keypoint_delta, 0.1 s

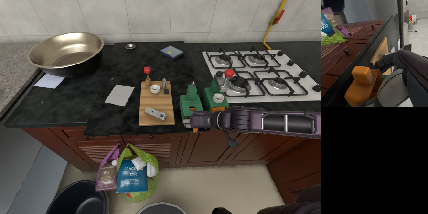R 140 499 335, -1 79 62, -100 1 -3, 60, tips 13 3 105, 20 76 105, 6 76 106, -8 35 47, -18 35 43. Base. Head -11 50. Camera 541, 0 77 64, 100 0 0

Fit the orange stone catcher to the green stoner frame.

R500500500496500499505500500t499499500i500501500m500501500r500500500l500500500 B500500500
